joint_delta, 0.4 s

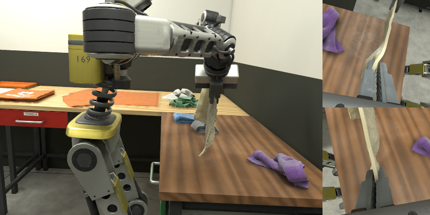R joints 124 84 -122 129 119 -56 -46, 348 -203 1041, 15 63 -76, 98 -16 5, 3. L joints 89 35 -65 112 106 -76 -11, 378 -1 1137, 0 -60 -80, -100 0 0, 4. Torso joints 433. Base. Camera 173 -966 1184, 2 97 -22, 100 -1 5

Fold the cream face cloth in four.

R544449545449522352504497 L479512488548473520526502 B500500500
